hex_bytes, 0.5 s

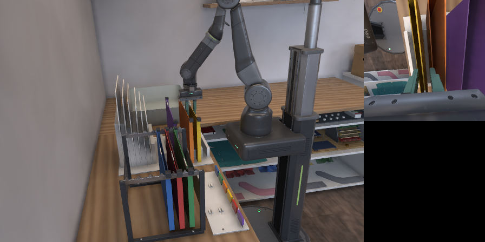R 21 553 1389, 0 100 0, -99 0 -16, 24. Base. Camera 766, -2 40 92, 100 5 0

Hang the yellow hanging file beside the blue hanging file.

7FC7F7808800800800FFF800800800
